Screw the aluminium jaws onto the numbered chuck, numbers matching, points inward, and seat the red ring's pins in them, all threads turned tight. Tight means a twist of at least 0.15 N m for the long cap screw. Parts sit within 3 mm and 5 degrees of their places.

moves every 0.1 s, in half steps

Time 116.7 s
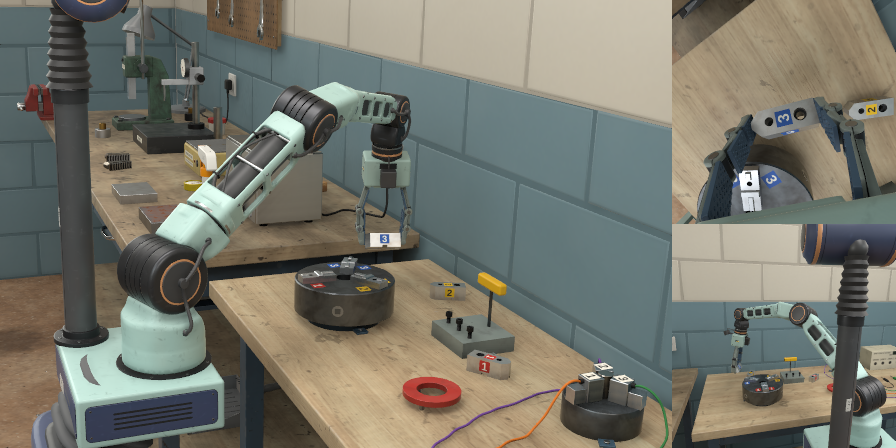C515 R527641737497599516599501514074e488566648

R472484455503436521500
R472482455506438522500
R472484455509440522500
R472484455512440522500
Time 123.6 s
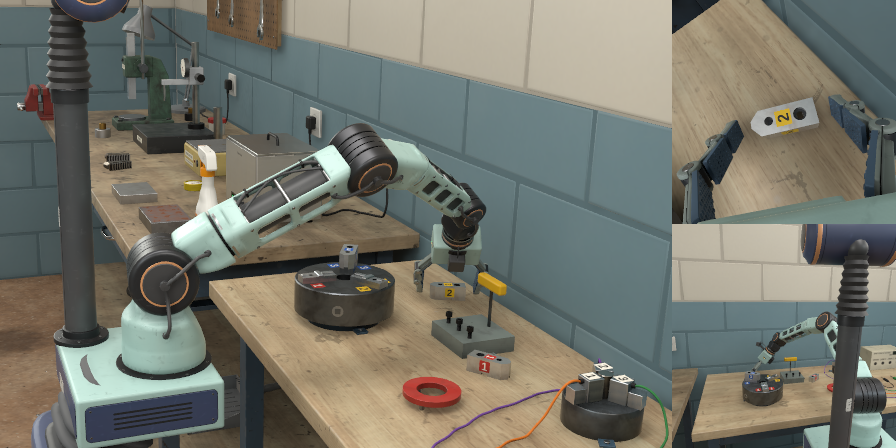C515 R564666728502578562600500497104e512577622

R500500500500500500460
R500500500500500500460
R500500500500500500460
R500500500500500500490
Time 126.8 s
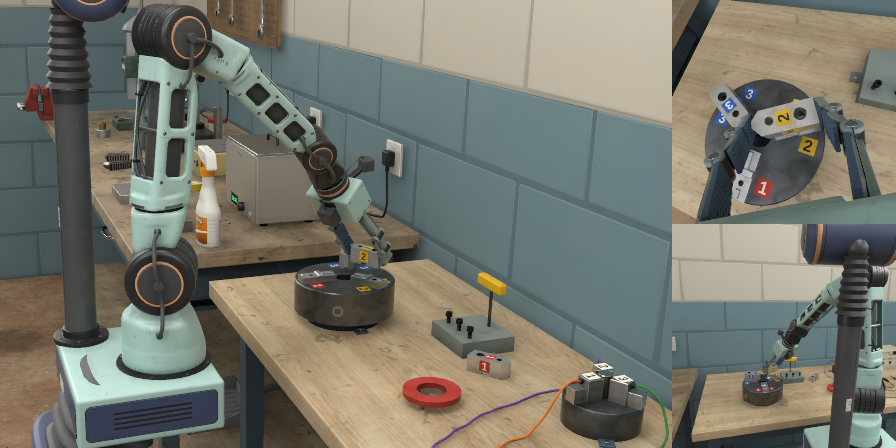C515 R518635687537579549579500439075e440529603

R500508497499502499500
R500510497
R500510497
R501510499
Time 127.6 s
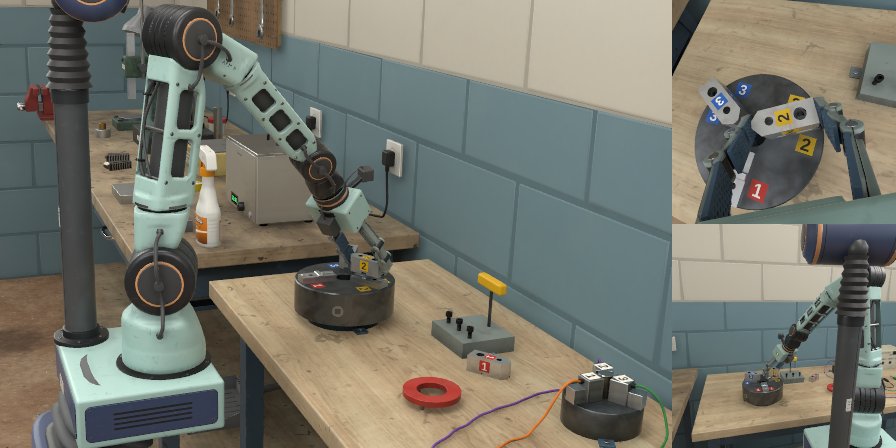C515 R518639687538579549579500439075e444529604

R500512500
R500512500
R500510500
R500508500
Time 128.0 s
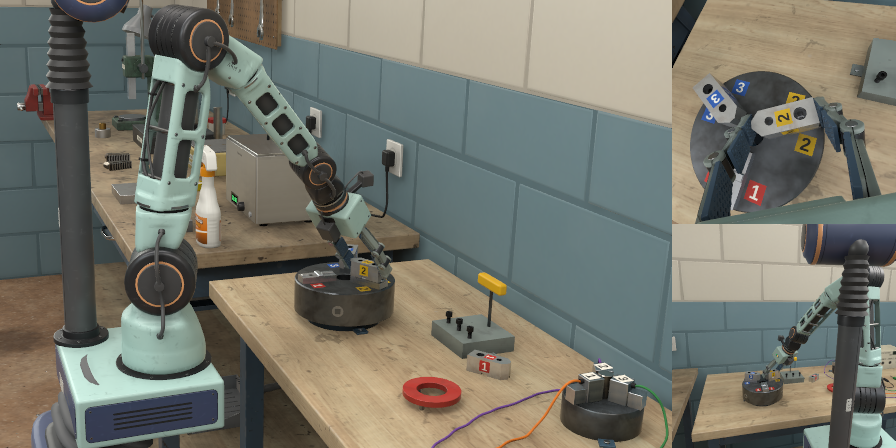C515 R518642687538579549579500439075e446529604

hold
R500500500
hold
hold
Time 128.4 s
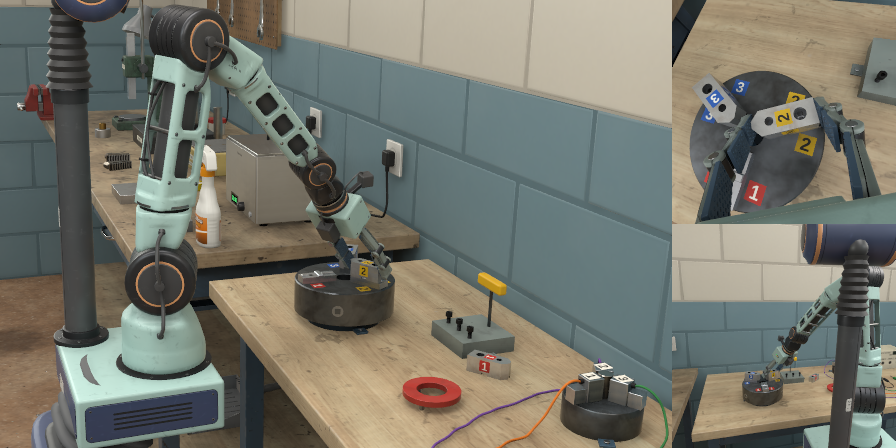C515 R518642687538579549579500439075e446530604

hold
hold
hold
R500500500500500500510
R500500500500500500507
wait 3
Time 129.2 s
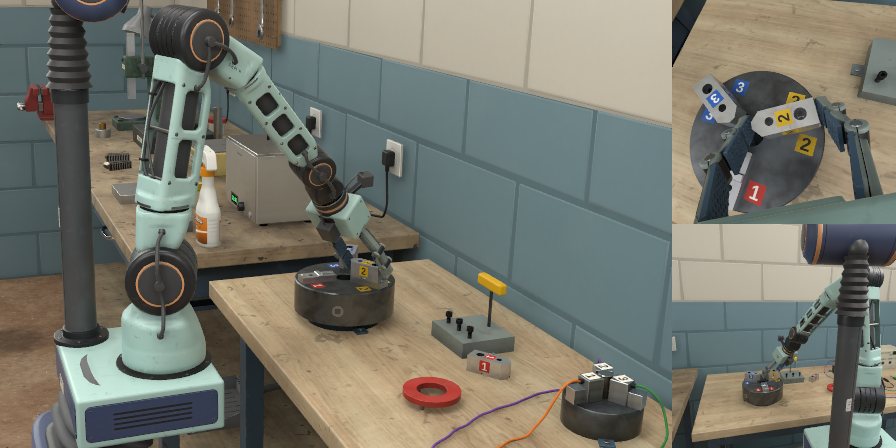C515 R518642687538579549579500439082e446530604

hold
R500494500
R501466499
R507440493499504501500
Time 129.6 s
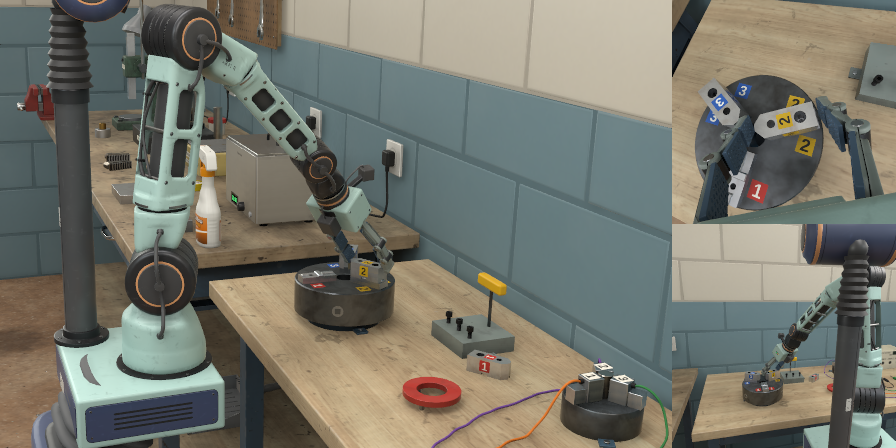C515 R518637687538579548579500438082e443529604

R525438474497520508500
R546458453494536514468
R561492436491548517500
R569518430491556517500
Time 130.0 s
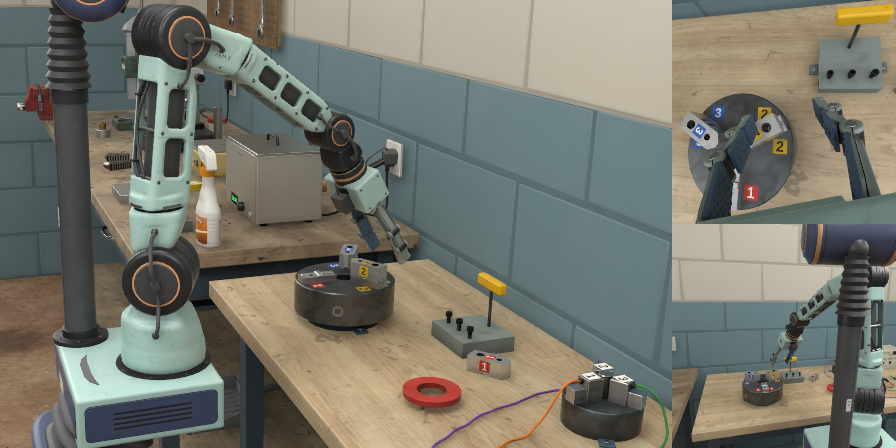C515 R529631676541585533557504418068e440529603

R571528430492558512500
R570530431492558510500
R570530431493558504500
R570532431493558501500
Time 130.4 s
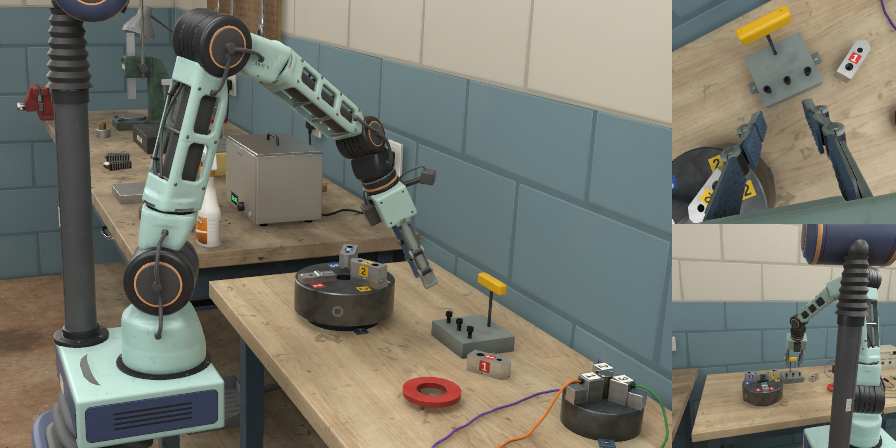C515 R544637661544589509517502402050e455531603

R566530432493558498500
R567530431495558494500
R567530431495558491500
R566532432495556488500e563528521
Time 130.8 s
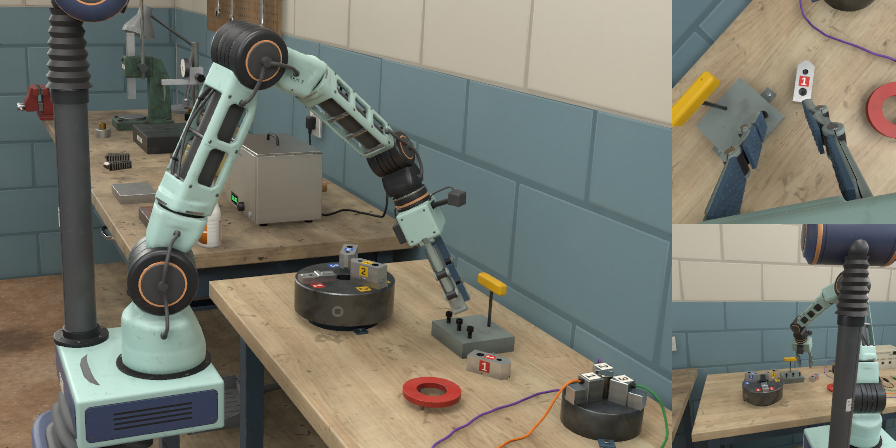C515 R559644646546587485474498404050e468535608

R567536434495554483500
R561538439495550483500
R539544462496532487500
R518546481498516491500
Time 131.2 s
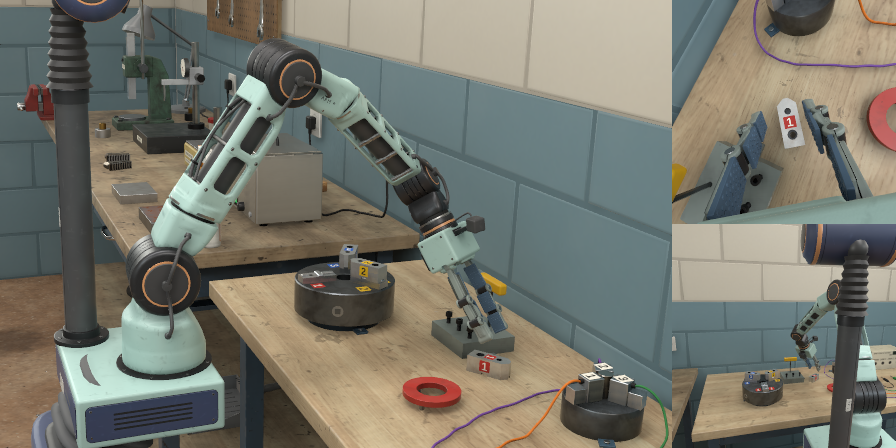C515 R570653635548582468446499416050e481542613

R505528493
hold
R499502501
hold
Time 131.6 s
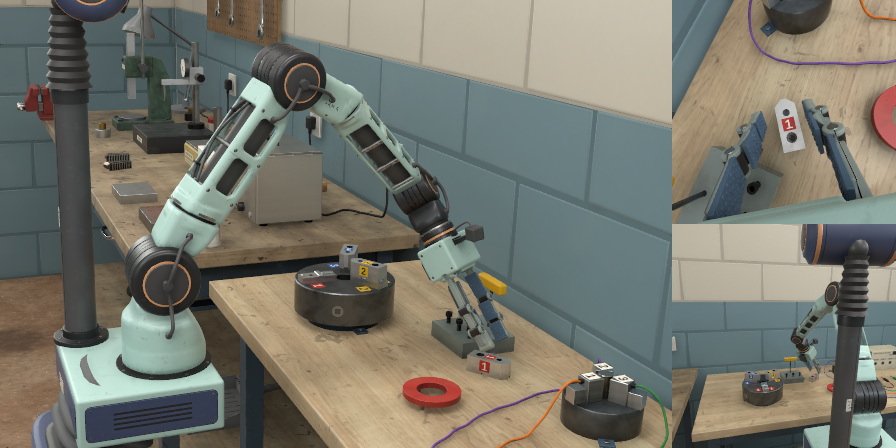C515 R571655634548581468445500417050e482544615

R499504501
R496518501503500500500
R494534503
R496542501
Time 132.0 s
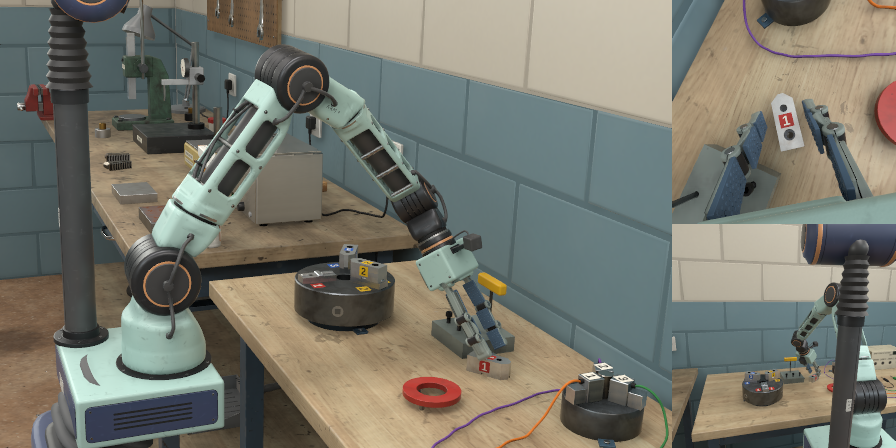C515 R570660635548582469445501417050e484545616

R499540501
R500530500
R500518500
hold
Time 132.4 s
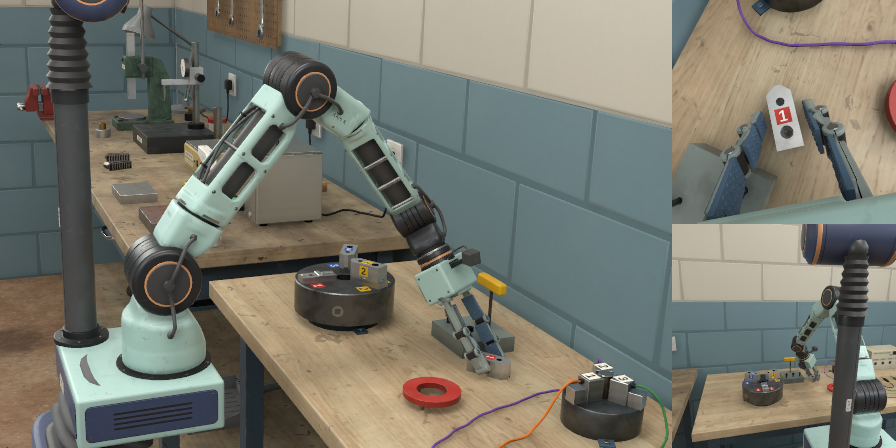C515 R570666635548582469445500417050e487547618

hold
R500500500501500501460
R500500500501500501460
R500500500500500500460
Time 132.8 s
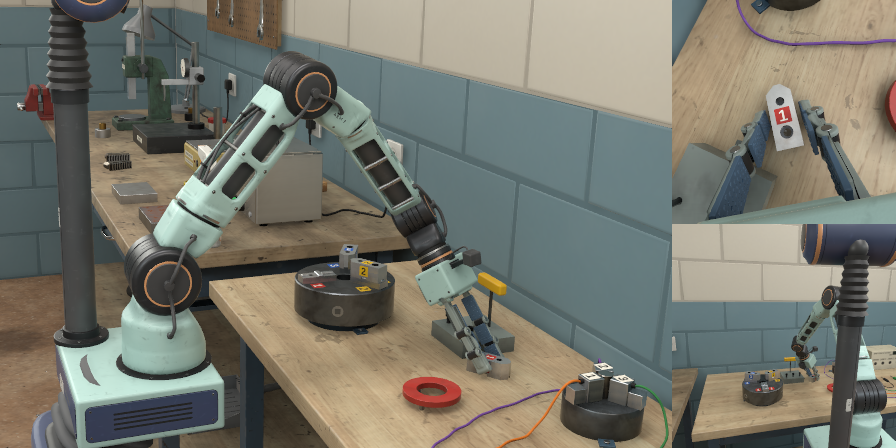C515 R570666635548582469445501417035e487547618

R500500500500500500460
hold
hold
hold
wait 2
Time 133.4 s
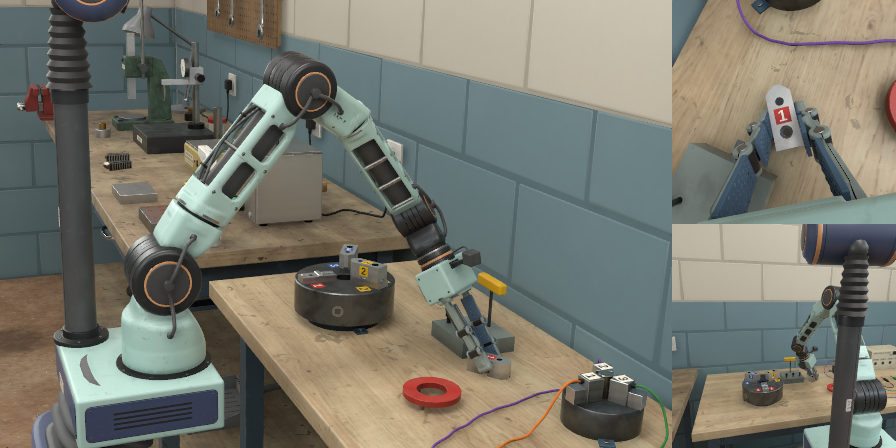C515 R570666635548582469445501417030e487547618

Re494498514
Re483496529
Re478498536
Re478500539
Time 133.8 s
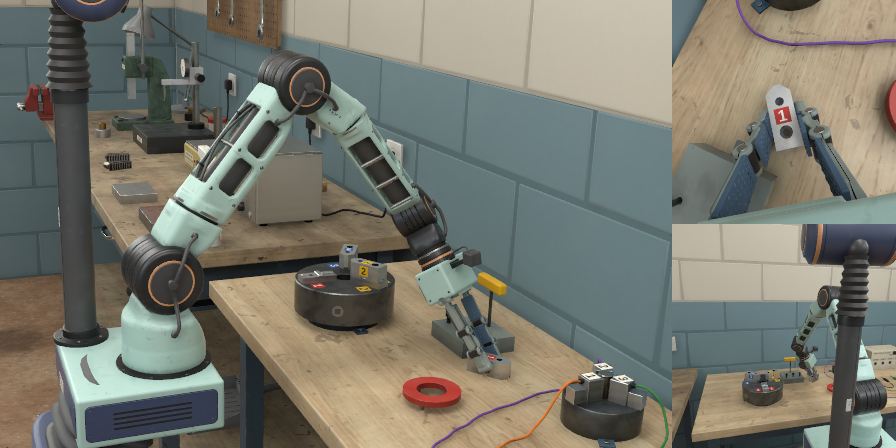C515 R570666635547582469445501417030e484547623

Re478500539
Re480502537
R499500501e480504537
Re480504537
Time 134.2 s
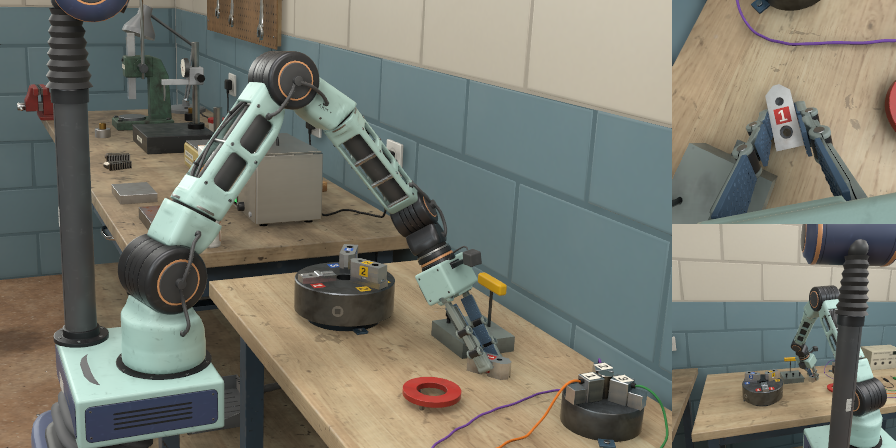C515 R570666635547583469445501417030e479547631

R499492501e479502530
R499464501
R491432505500496500500
R474420519500490503500
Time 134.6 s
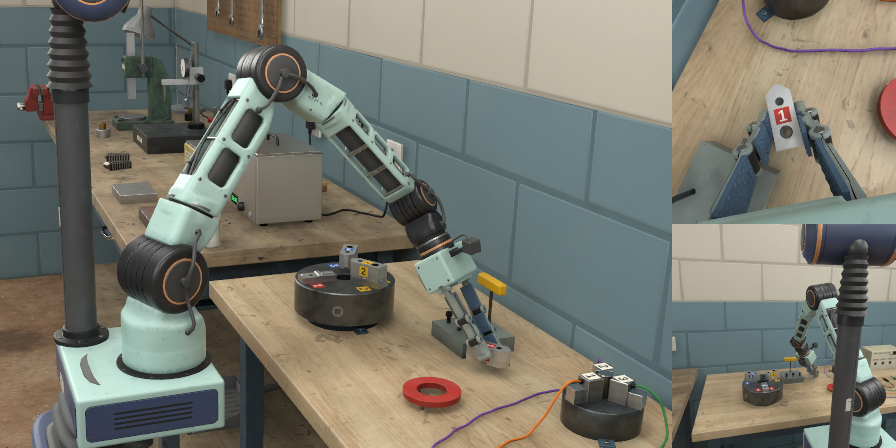C515 R569659635548582470446501416030e473544631

R453424535501484504500
R435440548501478504500
R425458554500472506500
R422466560500470506500
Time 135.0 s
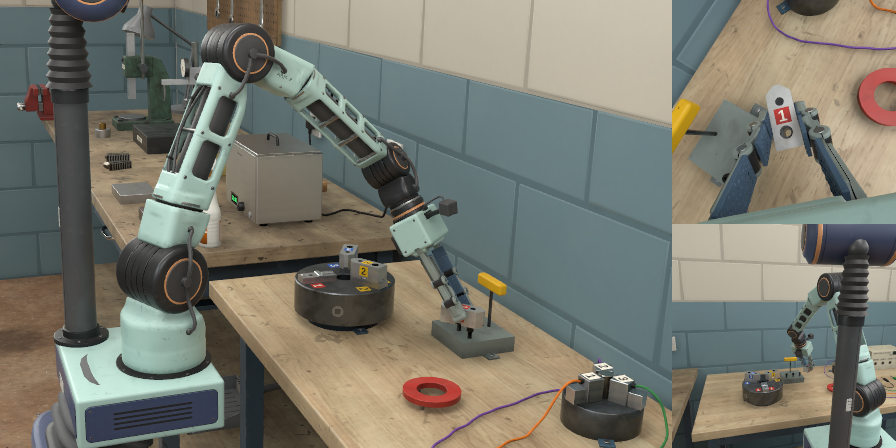C515 R556645645550584479460500408030e460536622

R421468561501470504500
R421468558501470504500
R421468558501470504500
R421468561503472503500
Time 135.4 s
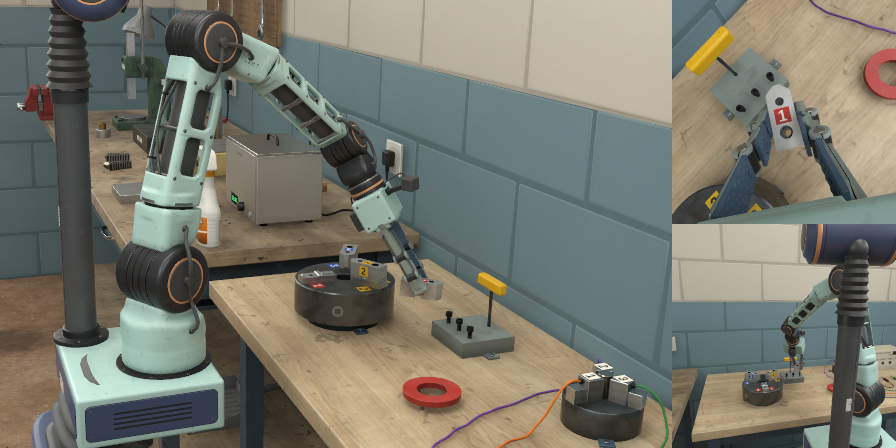C515 R538638658551585491483500401030e449531613

R421468561501472501500
R419468560500470500500
R421468558501470499500
R419466560501470499500
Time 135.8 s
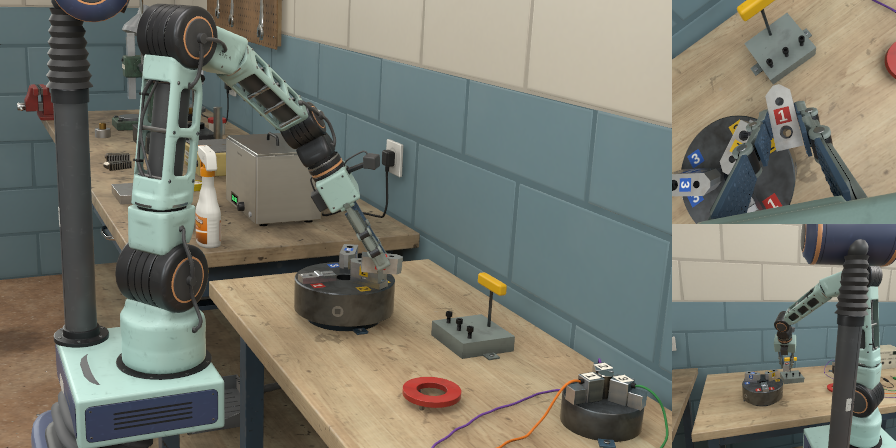C515 R520631671552585504505501400030e440529605

R421468561500470497500
R421472561502470496500
R424484559502470496500
R431516552500474494500
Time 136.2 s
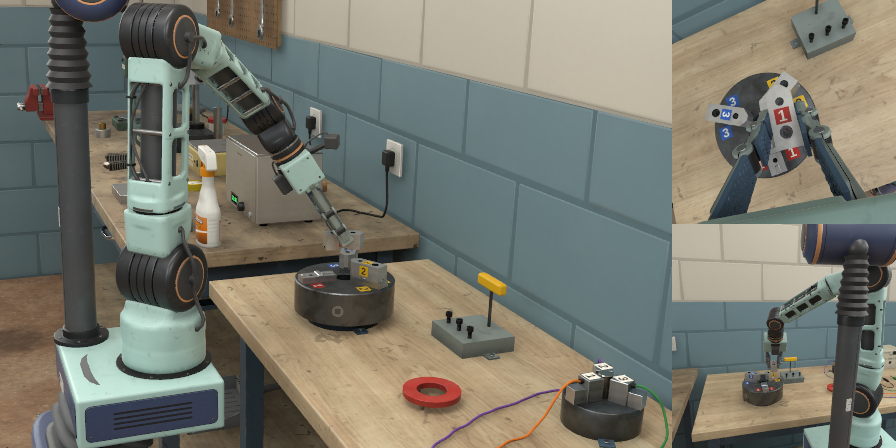C515 R502625684553583516528501404030e436529600

R443546544500478494500
R466560525
R487556509500496500500
R497532503501498501500
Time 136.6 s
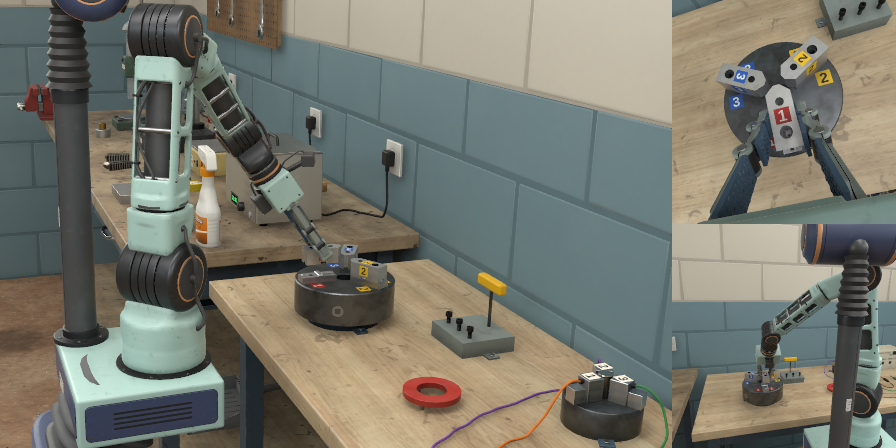C515 R494637690553582521537500407030e438529606

hold
hold
hold
hold
hold
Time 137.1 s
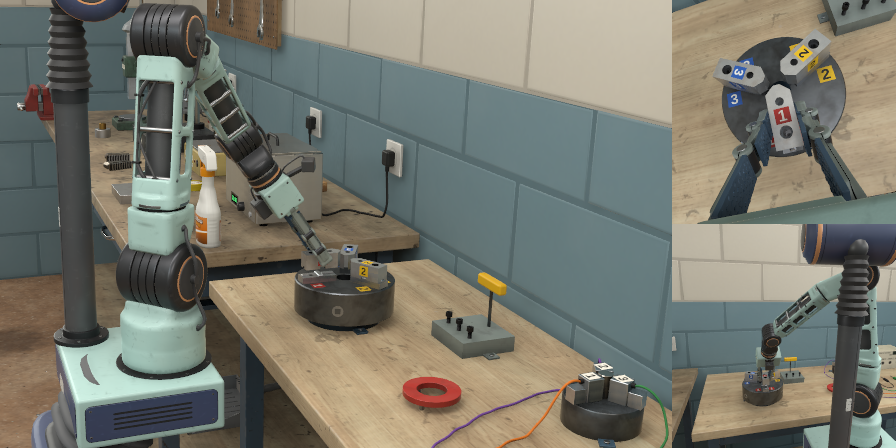C515 R494638690553582522538500407030e438529606

R500502500
R500508500
R499510501
R497510503500498500500
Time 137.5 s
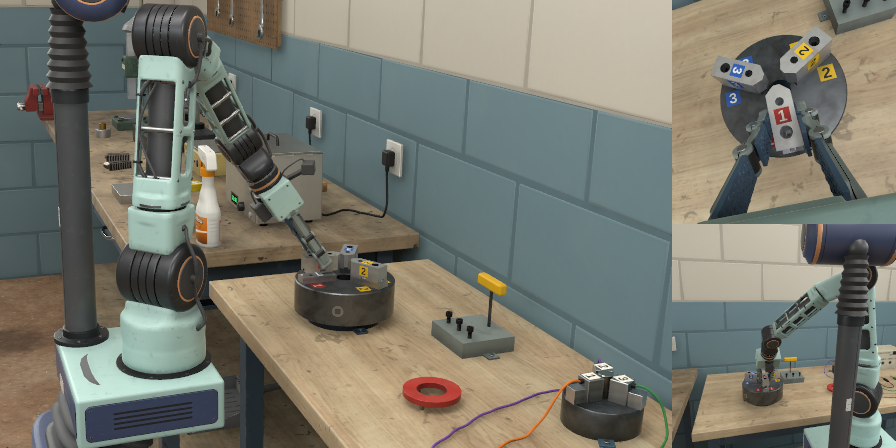C515 R494639690553582522538500407030e438529607

R499510501
R500510500
R500510500
R499510499
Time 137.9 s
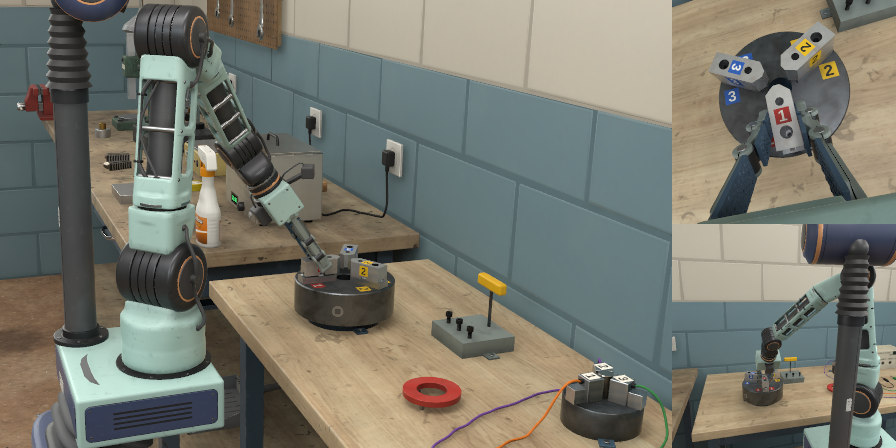C515 R494641691553582523538501408030e439529608

R500500500
hold
hold
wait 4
R500498500
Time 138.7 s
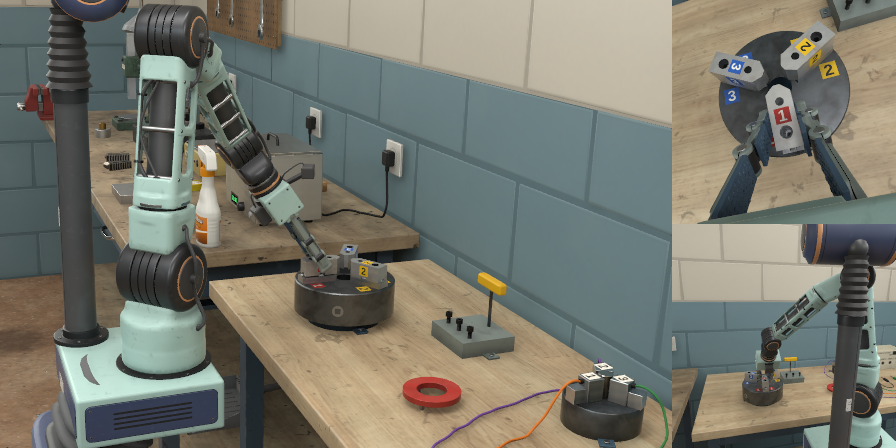C515 R494641691552582522539500408030e439529608

R500494500
R499492499
hold
R499502499501500499500
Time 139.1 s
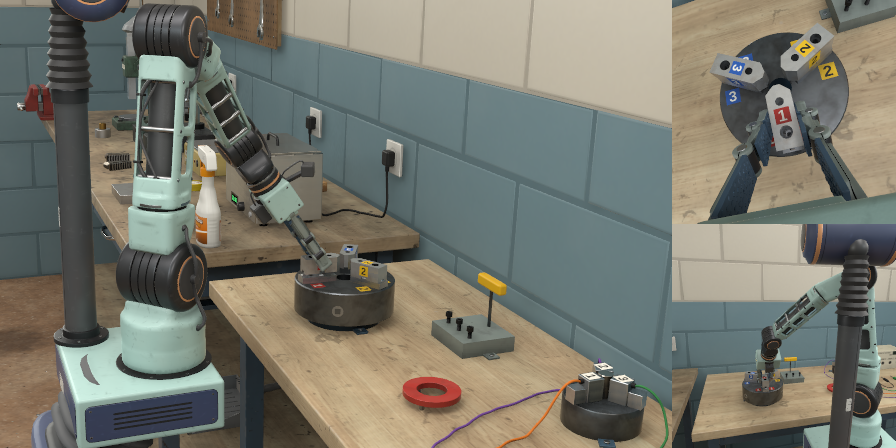C515 R494640690552582522538501408030e439529608

R497508500
R497510500
R500510500
hold
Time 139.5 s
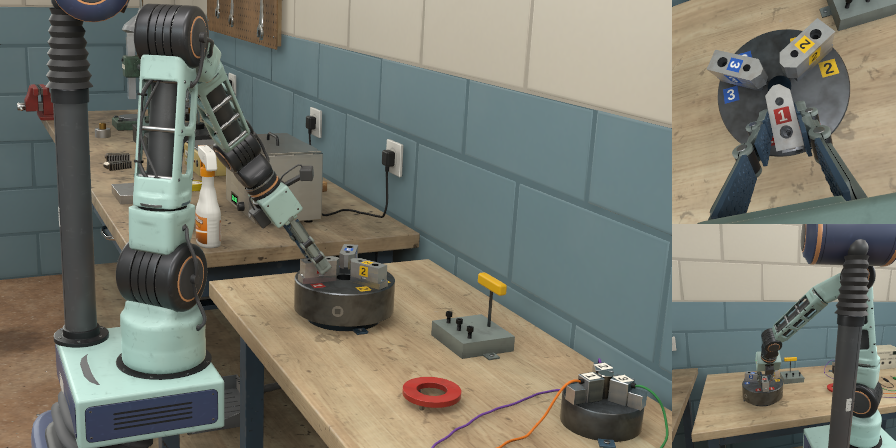C515 R493642690553582523538501408030e439529609

hold
R500500500
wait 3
R500500500500500500512
hold
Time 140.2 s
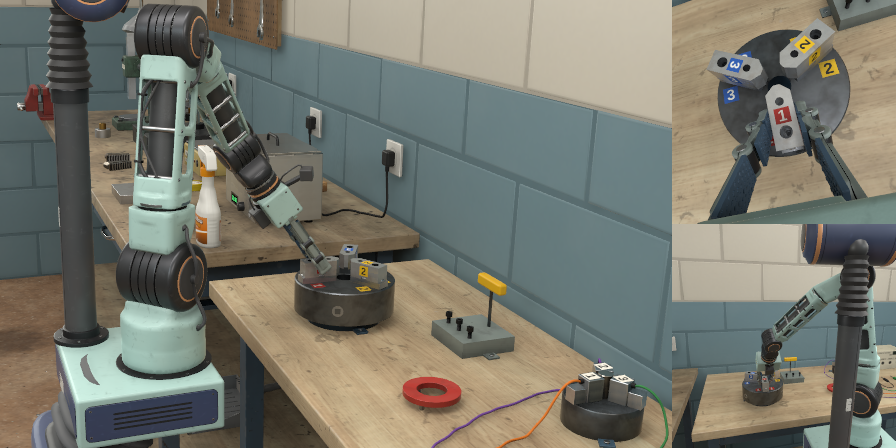C515 R493642690553582523538501408034e439529609

hold
hold
R500496500
R501472499500500503500
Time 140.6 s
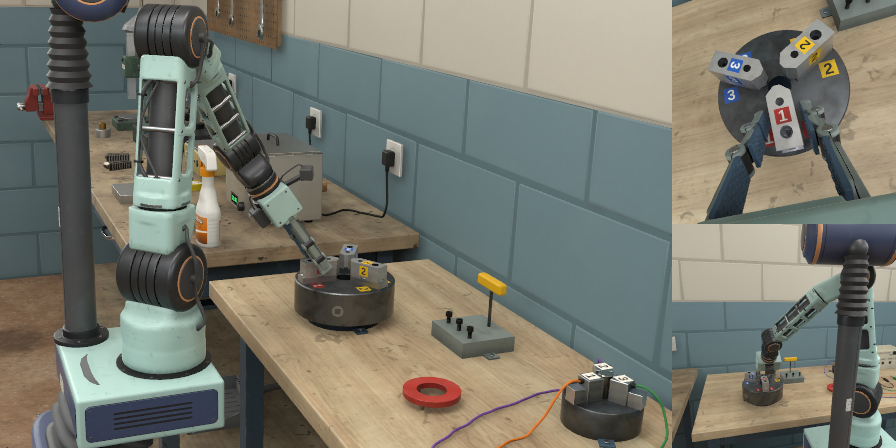C515 R493641690553582523539501408042e439529608

R506442497
R527430491497500508500
R554436486494500514486
R582460480492500521500
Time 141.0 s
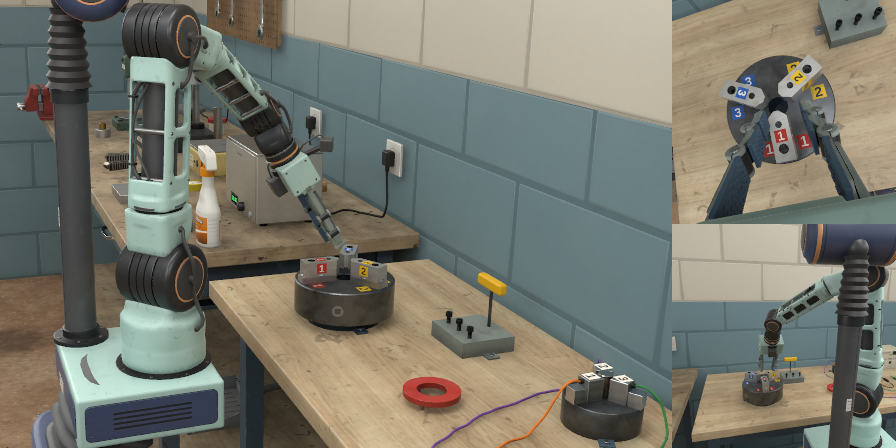C515 R502627688546586520538501408040e437529602

R593486475489500524500
R600500474487500525500
R599502472489500524500
R599500472490500525500
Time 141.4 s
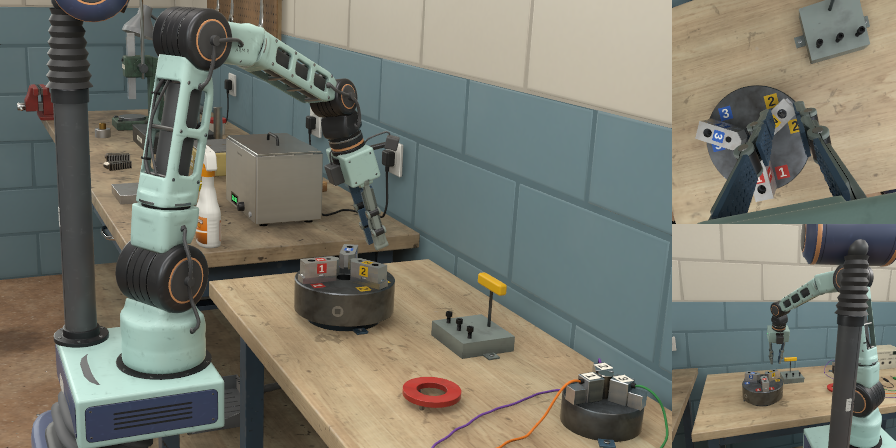C515 R524626682529595512538501407028e446530611

R598500474490498525500
R599504475489498524500
R598510474490500522500
R593526475492500521500
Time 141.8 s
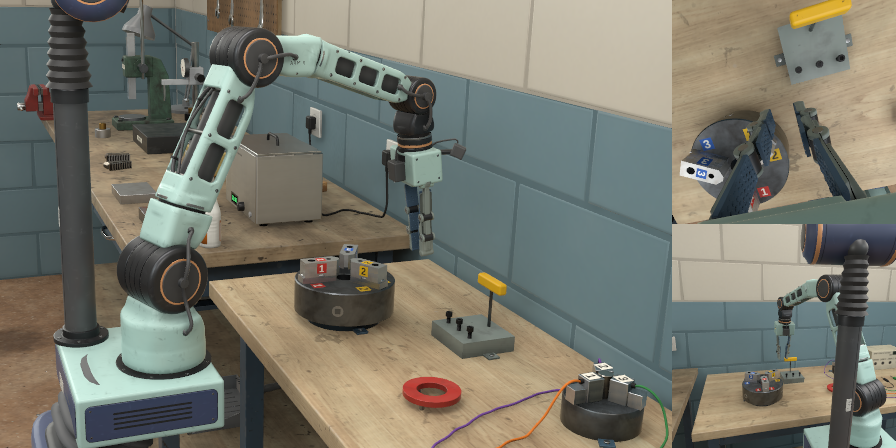C515 R546628677510599505538501407028e466538623

R583546479492500518500
R562570485494500514500
R540588491495500507500
R517582495497500503500
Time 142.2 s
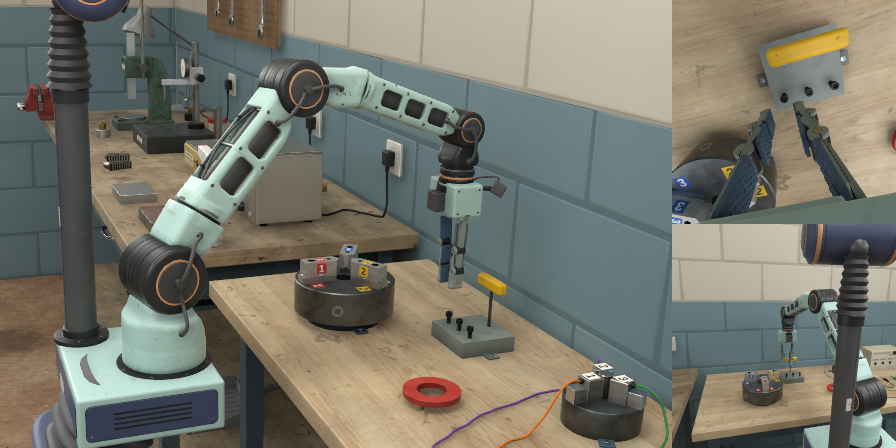C515 R558644673500600500538500408028e484550631

R504564499
R500536500
R500512500
hold
hold
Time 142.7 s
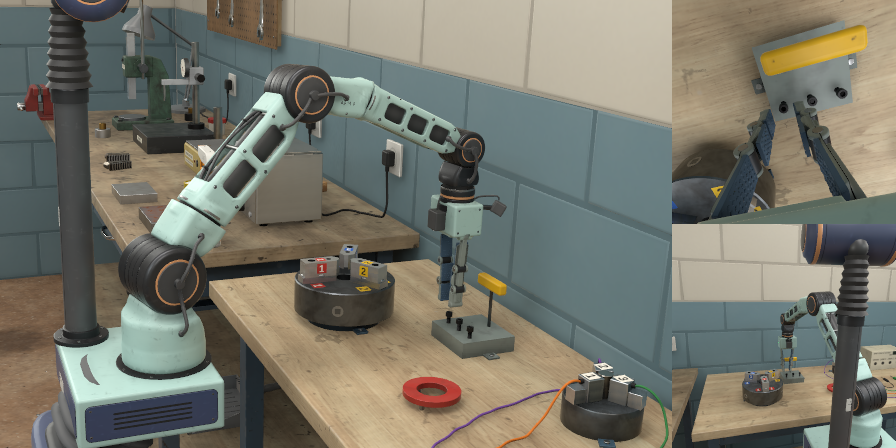C515 R558651673500600500538500408028e486553632

R500514500501500499500
R500528500
R500530500501500499500
R500520503
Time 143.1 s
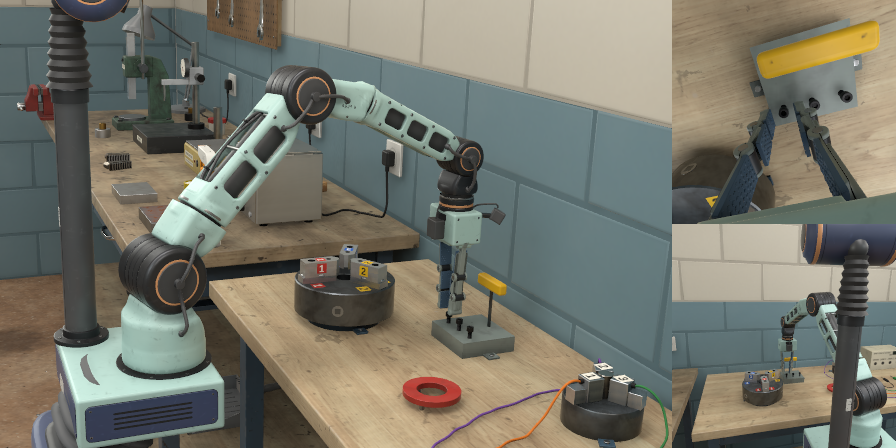C515 R558655673501600501538500408028e487553632

R500510500
R500504500
R500500500
R500498500500500500472
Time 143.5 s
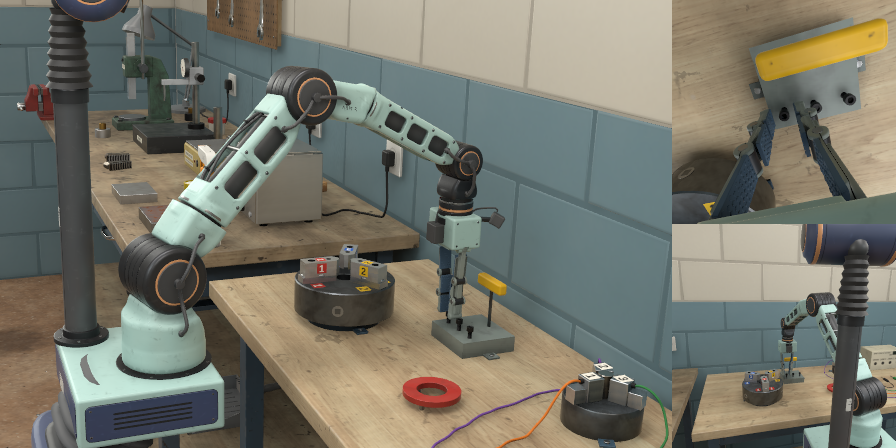C515 R558656674501600501538501408028e487553633

hold
R500500500
hold
hold
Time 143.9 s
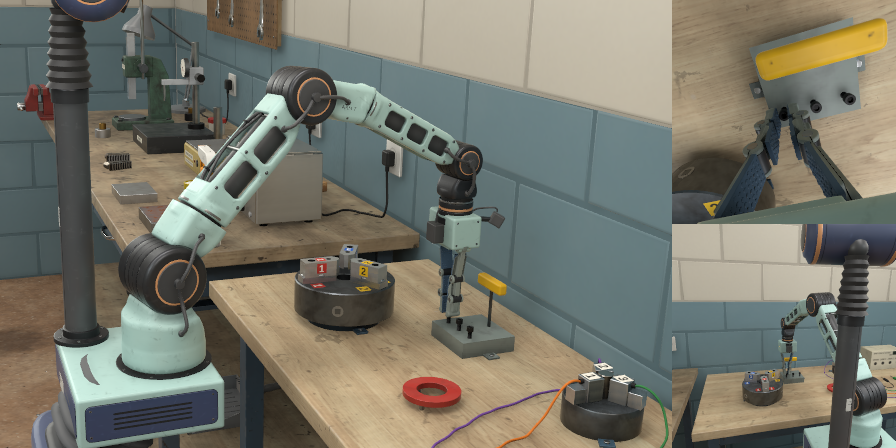C515 R558656674501600501538501408012e487553633

hold
hold
hold
R500486500
R500472500
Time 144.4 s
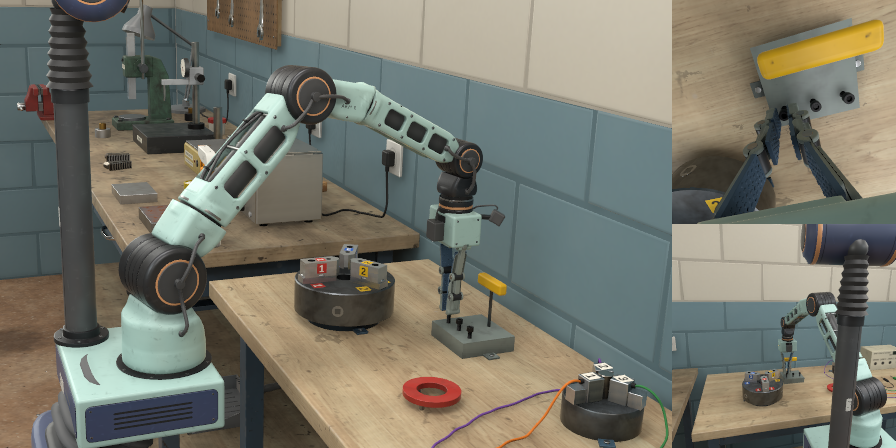C515 R558654674501600501538501408012e486553632

R500460500
R500452500
R500438500
R497426500500496500500
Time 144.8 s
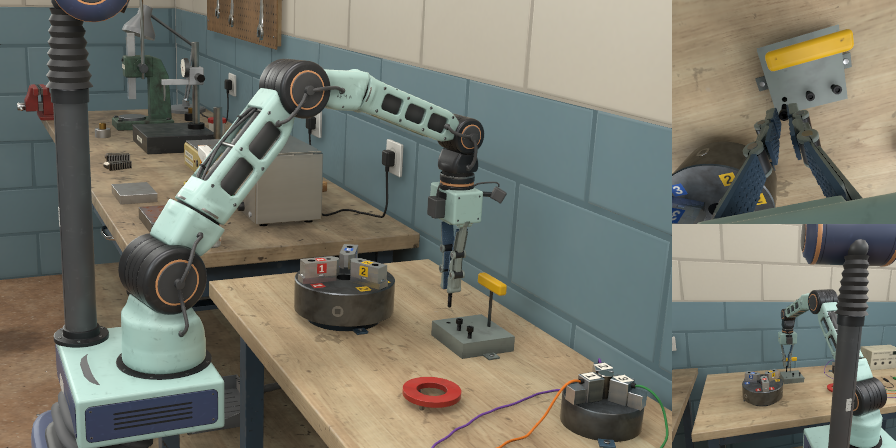C515 R558642674501600501538501408012e484550631

R486414502500480500500
R471412507499460501500
R456428511499438501500
R447452513499422501500
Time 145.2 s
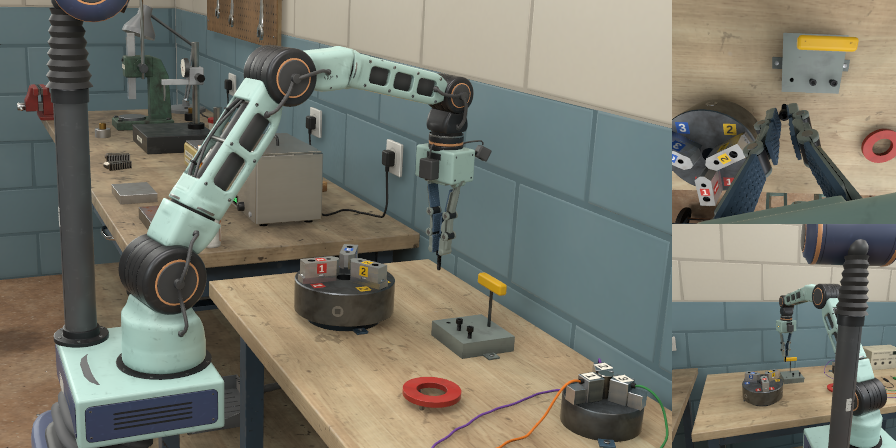C515 R550625675501600501569500428012e478545627

R441472513499414501500
R440486514499412501500
R440496514500414500500
R440500514501412501500
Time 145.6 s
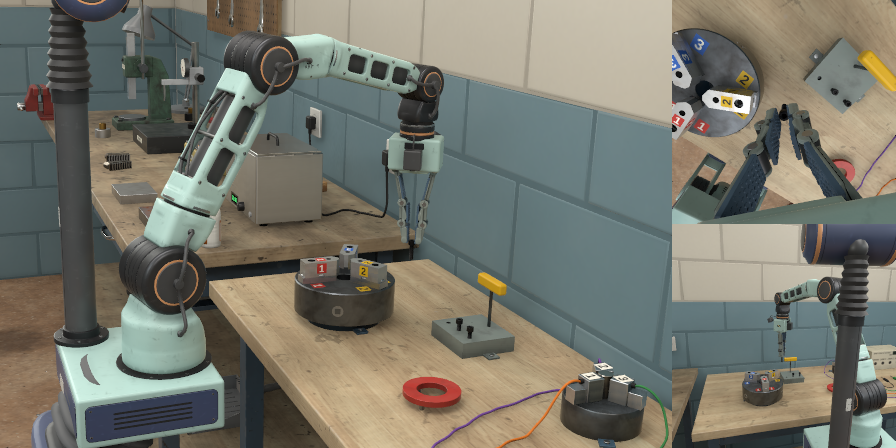C515 R537623678501600501599499487012e471540622

R440502514500412503500
R441502516499412501500
R441502516500412500500
R440502514500414500500
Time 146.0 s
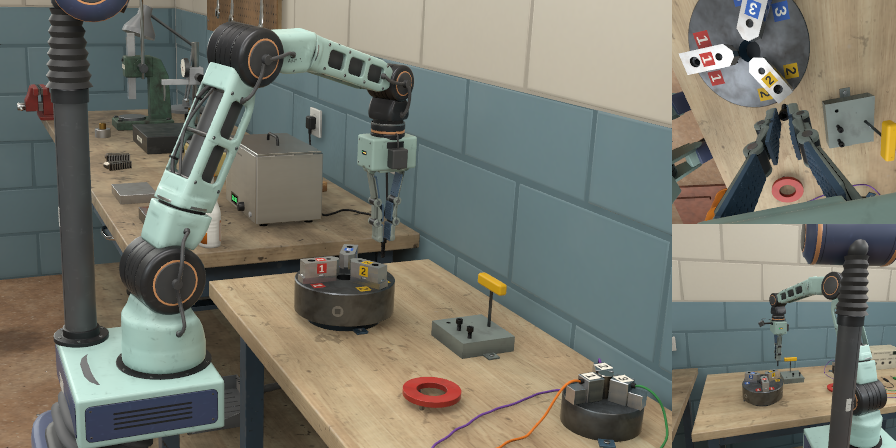C515 R524623682501600501586499552012e466536619

R441504513499412501500
R440502514500412503500
R440502514500412503500
R440502514501412501500
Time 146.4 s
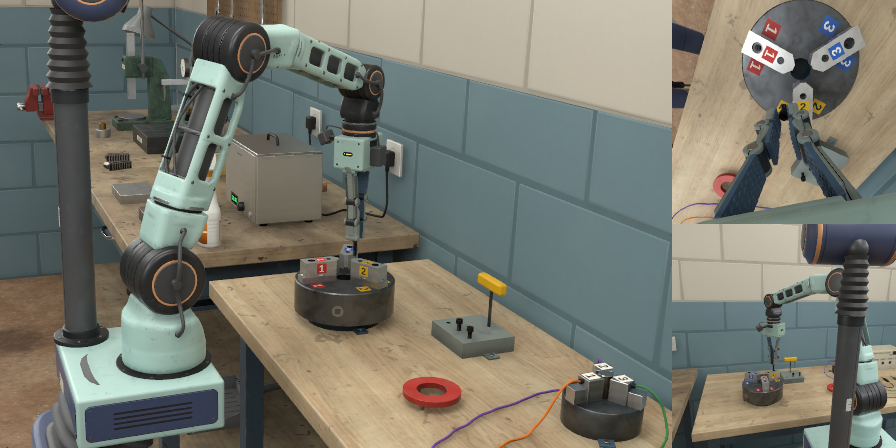C515 R510624684500600500535500594012e460534616

R441504516500412500500
R440502514500414500500
R440502514500414503500
R443504514500414503500
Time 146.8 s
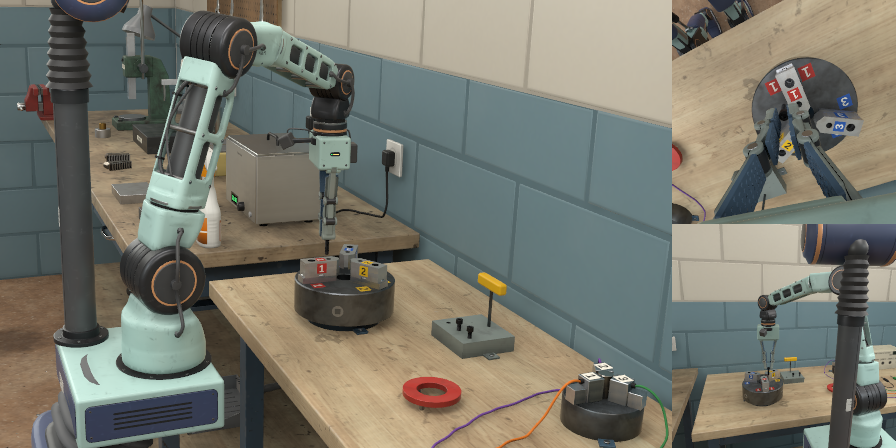C515 R497624688500600500469500595012e456532614

R453508510501428501500
R464512508500448500500
R481508503500472500500
hold
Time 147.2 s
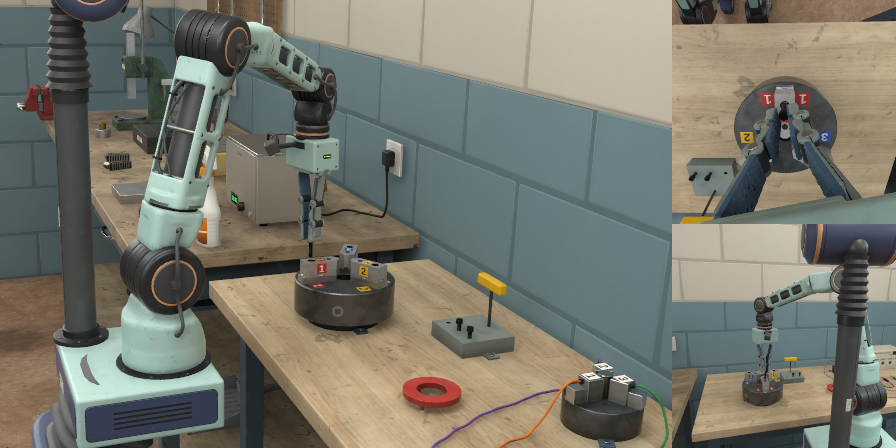C515 R491626689500600500440501580012e454532613

R500500500
hold
hold
R501504501
R503508503500500497500
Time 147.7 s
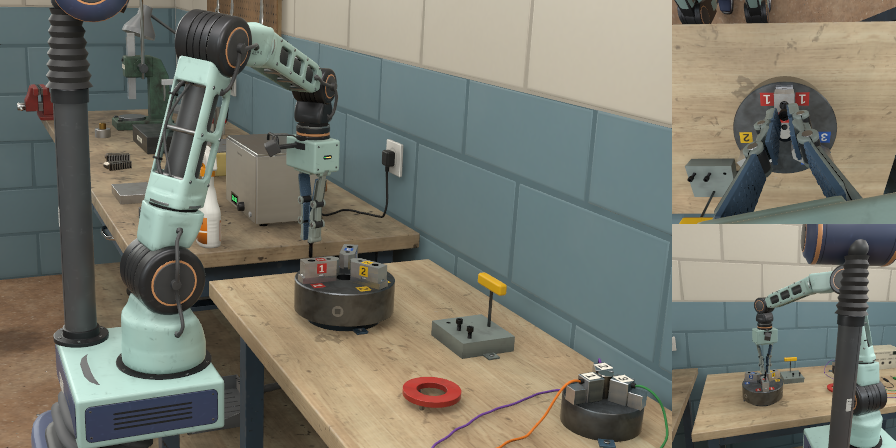C515 R491627689501600500440500580012e454532613

R503512503
R500512500
R500510500501500499500
R500510500
